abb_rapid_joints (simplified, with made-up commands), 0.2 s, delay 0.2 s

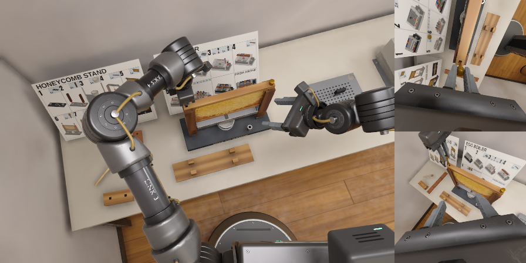R joints 105 18 -83 122 -61 -13 136, 477 51 467, 35 60 -72, 86 -50 0, 70. L joints 118 32 -125 90 -71 24 70, 576 311 365, 0 -1 -100, -96 -26 0, 16. Torso joints 855. Base. Camera 146 231 1284, 32 4 -95, 0 -100 -5
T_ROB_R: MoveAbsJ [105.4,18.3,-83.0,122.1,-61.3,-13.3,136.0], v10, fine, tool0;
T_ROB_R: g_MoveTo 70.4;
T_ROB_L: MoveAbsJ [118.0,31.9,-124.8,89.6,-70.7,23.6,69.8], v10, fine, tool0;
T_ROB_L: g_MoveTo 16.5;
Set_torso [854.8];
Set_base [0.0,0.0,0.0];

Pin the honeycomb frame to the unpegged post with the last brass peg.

T_ROB_R: MoveAbsJ [105.4,18.4,-83.0,122.1,-61.3,-13.3,136.0], v10, fine, tool0;
T_ROB_L: MoveAbsJ [117.7,31.8,-124.8,90.0,-70.6,22.8,70.2], v20, fine, tool0;
T_ROB_L: g_MoveTo 0.4;
